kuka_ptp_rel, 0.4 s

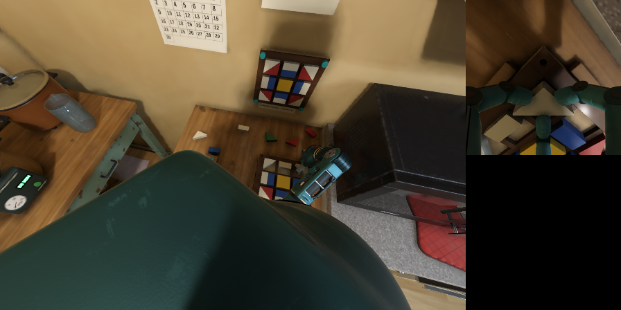R joints -5 19 96 29 -88 136, 510 93 36, -1 0 -100, -57 -82 1, 30, tips 0 -23 136, 20 12 137, -20 12 137. Torso joints 726. Base. Head 54 62. Camera 68 52 742, 27 37 -89, 81 -59 0

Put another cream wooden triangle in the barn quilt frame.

PTP_REL {A1 0.12, A2 -0.12, A3 -2.12, A4 0.11, A5 1.89, A6 -1.20}
GRIP(15.1)
SET_thumb({thumb_x 0.0, thumb_y -0.9, thumb_z 0.9})
SET_index({index_x 0.9, index_y -1.0, index_z 0.0})
SET_middle({middle_x -1.1, middle_y 0.0, middle_z 0.1})
